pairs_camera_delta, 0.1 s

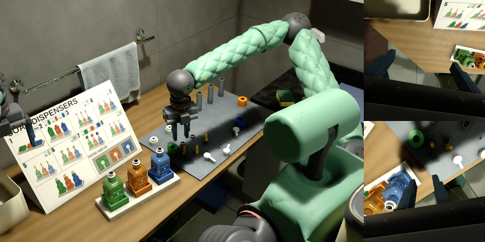R -4 50 1298, 0 81 59, 93 -21 29, 32. L -451 78 978, 1 81 59, 80 -36 49, 110. Camera 1776, -1 -81 -59

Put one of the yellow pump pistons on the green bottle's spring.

R: position x=+35 y=+3 z=+45 rotation rx=+0.1 ry=+0.0 rz=-0.1 | L: position x=-1 y=+0 z=+0 rotation rx=+0.0 ry=-0.1 rz=+0.0
